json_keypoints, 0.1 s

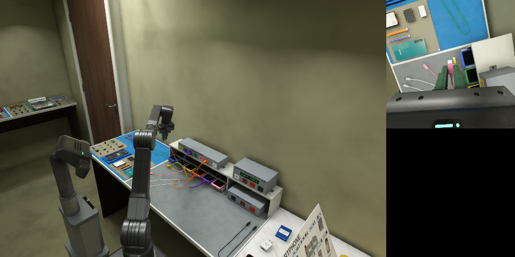R 598 436 237, 5 26 -97, 98 -18 0, 11. Base. Camera -330 -733 1013, 65 63 -43, 70 -72 1
{"arm": {"points": [592.0, 405.4, 352.6, 582.3, 439.1, 236.8, 613.0, 433.6, 236.8]}, "base": [0.0, 0.0, 0.000]}

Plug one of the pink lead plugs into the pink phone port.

{"arm": {"points": [581.3, 400.9, 385.6, 582.4, 433.7, 269.7, 601.2, 427.0, 269.7]}, "base": [0.3, 0.1, 0.000]}
